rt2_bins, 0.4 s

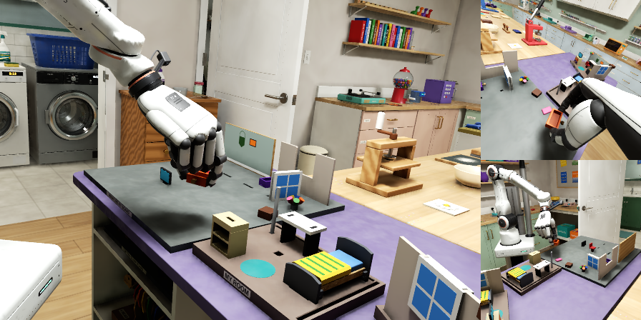R 402 320 119, 12 27 -96, 90 -43 0, 25, tips 21 34 176, 22 96 178, 9 64 90, -14 60 80, -31 59 72. Base. Camera 473 -488 378, 2 97 -26, 100 1 10

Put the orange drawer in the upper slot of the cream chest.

0 142 53 129 128 127 75 237 128 128 128 128 128 128 128 128 128 128 128 128 128 128 128 128 128 128
